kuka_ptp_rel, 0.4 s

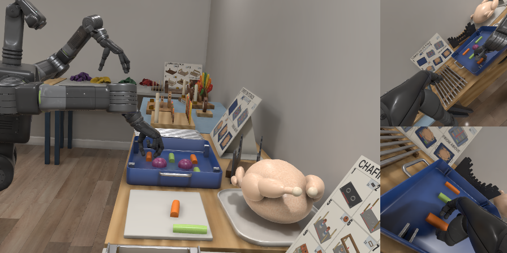R joints 99 17 -104 99 55 -83 103, 526 -28 884, 0 0 -100, 96 -27 0, 32, tips 15 23 124, 24 70 125, 6 70 125, -10 41 64, -21 40 58. L joints 105 64 -53 107 96 -98 21, 421 292 1183, 0 0 -100, -91 42 0, 96, tips 15 12 123, 21 -106 124, 4 -106 125, -13 -107 122, -28 -104 102. Torso joints 251. Base. Camera 113 -1554 1349, 35 91 -21, 94 -34 8

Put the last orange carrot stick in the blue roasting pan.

R: PTP_REL {A1 5.88, A2 0.74, A3 3.34, A4 0.62, A5 6.41, A6 -2.96, A7 -3.33}
R: GRIP(31.8)
R: SET_ring({ring_x 0.0, ring_y -0.1, ring_z 1.3})
R: SET_little({little_x -0.1, little_y -0.4, little_z 0.9})
L: PTP_REL {A1 -0.17, A2 0.09, A3 -0.05, A4 0.10, A5 -0.03, A6 0.15, A7 -0.01}
SET_torso({t1 0.9})
